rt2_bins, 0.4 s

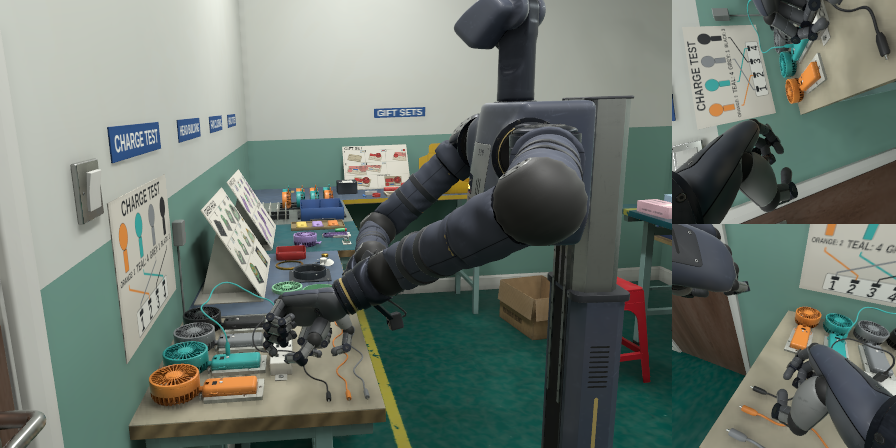R 436 163 57, -4 50 -86, 99 10 1, 7, tips 18 31 106, 18 63 108, 6 43 74, -10 40 66, -22 39 59. L 507 338 143, 56 60 -57, -73 69 0, 11, tips 17 -28 106, 18 -66 108, 6 -43 74, -10 -40 66, -21 -39 60. Base. Camera 397 1113 521, 1 -98 -21, -100 -1 -3

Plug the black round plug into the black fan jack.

0 128 133 120 132 132 125 238 128 128 128 128 128 128 128 128 128 128 128 128 128 128 128 128 128 128 128 128 128 226 128 128 128 128 128 128 128 128 128 128 128 128 128 128 128 128 128 128
